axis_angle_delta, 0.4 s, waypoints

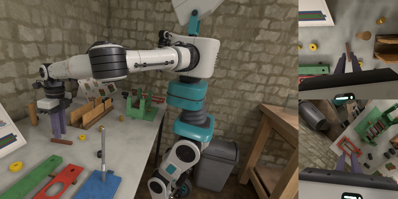R 323 -245 260, 0 1 -100, 66 75 1, 20. L 445 495 49, -1 0 -100, 33 -95 0, 20. Base. Camera -88 821 430, 38 -86 -34, -90 -43 10

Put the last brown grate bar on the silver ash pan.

right position: -0.3 -2.0 1.3; rotation: -0.10 0.05 -0.99 6.0; gripper: 2.0
left position: 0.0 0.0 -0.4; rotation: 0.25 -0.93 0.28 0.4; gripper: 2.8
base: 0.0 0.0 0.0
